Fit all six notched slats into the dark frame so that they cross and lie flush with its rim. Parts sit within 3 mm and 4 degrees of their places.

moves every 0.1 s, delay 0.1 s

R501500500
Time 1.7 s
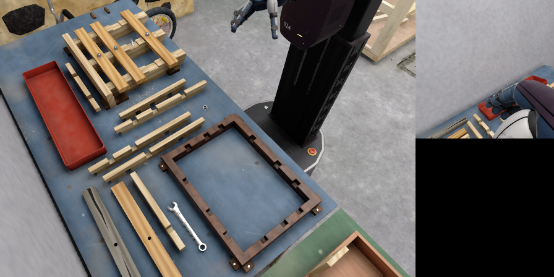C557 R528619403475558422404496527081t513490603i518589604m503590605r489590602l476588586e533575486

hold
Ri501500500r500491501l500498501
Rm501500500r500464495l502480506
Ri502500500m502500500r502446473l505455497
Rr502456456l506448473
Rl504466460
hold
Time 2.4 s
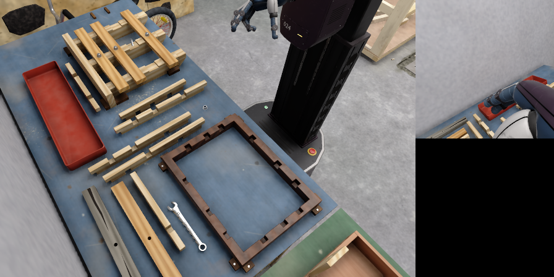C557 R528619403475558422404496527081t513490603i520589604m505589605r491537578l481543583e533575486

Rl500500488
Rr500500498l501500497
R501501499r500500498l501500498
R503505499501499497500
R506511498503497491500r500500498l500500499
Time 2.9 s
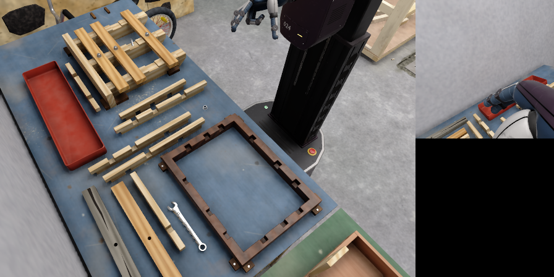C557 R529619403476558422404496527081t513489603i520589604m505589605r491533558l483532551e533575486

R510518497505496485500l500501499e489505499
R516523496506494479500e486507499
R524526496506492473500e481510499
R531526497506490468500r500501499e476514499
R538523498505488462500e473518499
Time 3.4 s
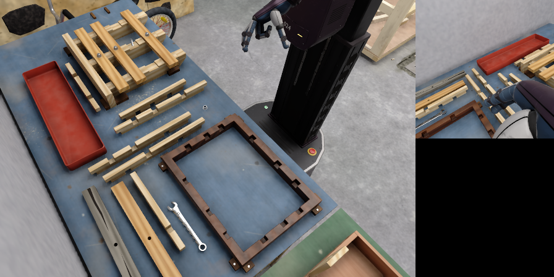C557 R536629401502568426405524520081t513489603i520589604m505589605r491533556l482533550e527578485

R545514498503488456500e469522500
R549501497500488452500e467525499
R549485495497489447500e466529500
R542467493493492443500e465534502
R527450491490497440500e464539504
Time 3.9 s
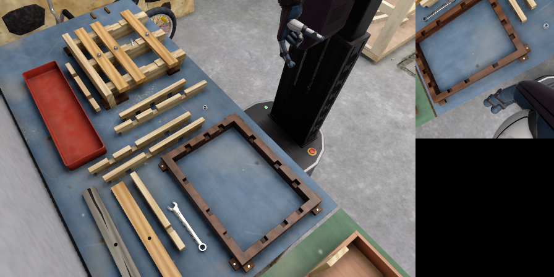C557 R564630400569534435458591503081t513489603i520589604m505589605r491534556l482533550e511589484

R506437488488502438500e465543505
R478431484487509438500e467546507
R448433481488516438500e470549509
R420444481490523439500e473551512
R397466483495528442500e477552514
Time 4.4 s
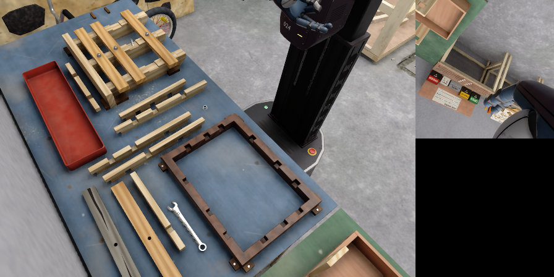C557 R553594392543445428561576479081t513489603i520589604m505589605r491534556l482533550e495610487

R381493487501532445500
R373522493508534447500e485551517
R379549503514533450500e489550519
R390572512520530453500e492549521
R409587521524526457500e496543522
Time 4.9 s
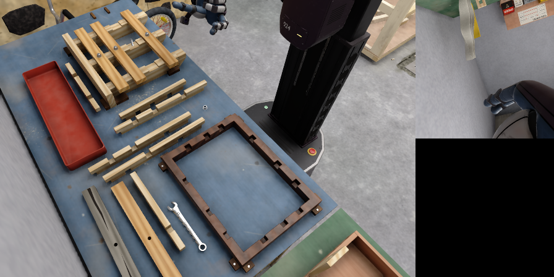C557 R488603388445461426577509437081t513489603i520589604m505589605r491534556l482533550e486636496

R429596528526521460500e499538522
R450597534527516463500e502537522
R469592537526510466500e503530520
R486583538524506470500e504526520
R497571537521503473500e504521517
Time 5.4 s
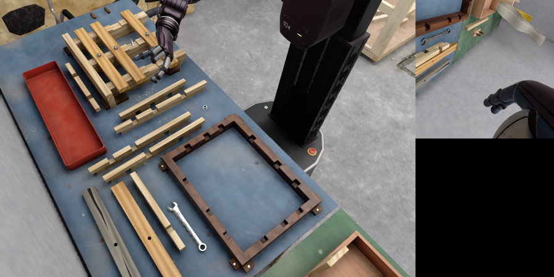C557 R458655406425540447557499418081t513489603i520589604m505589605r491534556l482533550e486655508

R504557533518500477500e505518516
R508545529515499480500e504513513
R510534524511498484500e504511511
R509523518508498488500
R507514511505499492500
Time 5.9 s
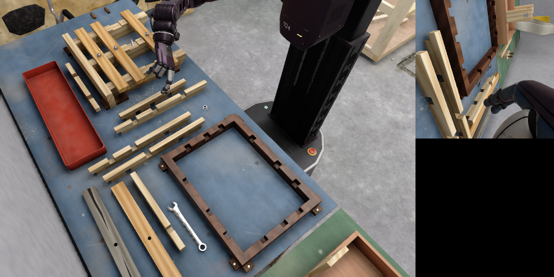C557 R461682422447576462558500418081t513489603i520589604m505589605r491534556l482533550e488665516

R504506505
R502501501501500499500
hold
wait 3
R502499499
hold
